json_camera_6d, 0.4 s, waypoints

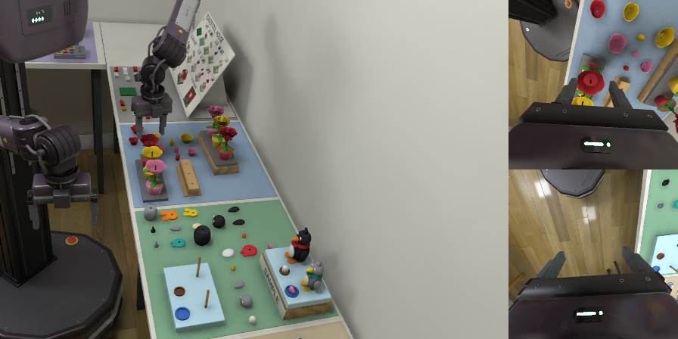R -422 115 1089, -16 79 59, 95 -3 30, 110. L -318 -115 1492, -17 79 59, 84 -19 50, 61. Base. Camera 975, 16 -79 -59
{"right": {"position": [-0.422, 0.115, 1.089], "rotation": [-0.256, -0.614, 0.747, 0.953, -0.029, 0.302], "gripper": 0.110}, "left": {"position": [-0.318, -0.115, 1.492], "rotation": [-0.510, -0.579, 0.636, 0.844, -0.195, 0.499], "gripper": 0.061}, "base": [0.000, 0.000, 0.000]}

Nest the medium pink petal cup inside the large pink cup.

{"right": {"position": [-0.423, 0.114, 1.090], "rotation": [-0.256, -0.614, 0.747, 0.953, -0.029, 0.302], "gripper": 0.110}, "left": {"position": [-0.312, -0.138, 1.558], "rotation": [-0.472, -0.589, 0.656, 0.866, -0.168, 0.472], "gripper": 0.052}, "base": [0.000, 0.000, 0.000]}
